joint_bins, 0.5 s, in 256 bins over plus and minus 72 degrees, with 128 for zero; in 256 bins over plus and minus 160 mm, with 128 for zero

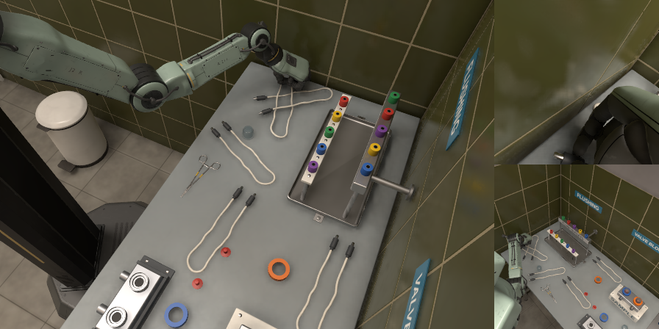R joints -29 34 65 -18 -64 46, 736 327 867, 3 18 -98, 98 -19 0, 1, tips 20 41 129, 25 68 132, 8 53 77, -13 50 70. Torso joints 678. Base. Camera 521 -584 1770, 4 55 -83, 100 -7 0

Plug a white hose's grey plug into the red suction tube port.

131 126 148 132 113 120 0 128 125 130 127 131 133 128 129 126 128 129 126 128 128 128 128
